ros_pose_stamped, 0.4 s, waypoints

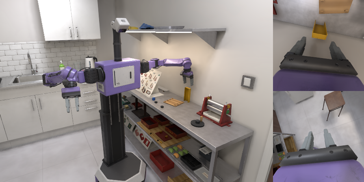R 347 -481 284, 54 -20 -82, -35 -94 0, 37. L 263 646 193, 3 20 -98, -99 14 0, 81. Base. Camera 1250 -721 691, -75 57 -33, 60 80 -2
right_pose: {position: {x: 0.3470, y: -0.4809, z: 0.2835}, orientation: {x: 0.938, y: -0.171, z: 0.297, w: 0.052}}
right_gripper: {position: 0.0370}
left_pose: {position: {x: 0.2633, y: 0.6459, z: 0.1927}, orientation: {x: -0.651, y: 0.752, z: 0.066, w: 0.077}}
left_gripper: {position: 0.0810}
base: {forward: 0.0000, left: 0.0000, turn_left: 0.000}

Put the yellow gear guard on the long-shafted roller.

right_pose: {position: {x: 0.3472, y: -0.4813, z: 0.2832}, orientation: {x: 0.938, y: -0.171, z: 0.297, w: 0.052}}
left_pose: {position: {x: 0.2616, y: 0.6546, z: 0.1279}, orientation: {x: -0.648, y: 0.754, z: 0.069, w: 0.081}}
base: {forward: -0.0001, left: 0.0000, turn_left: 0.000}
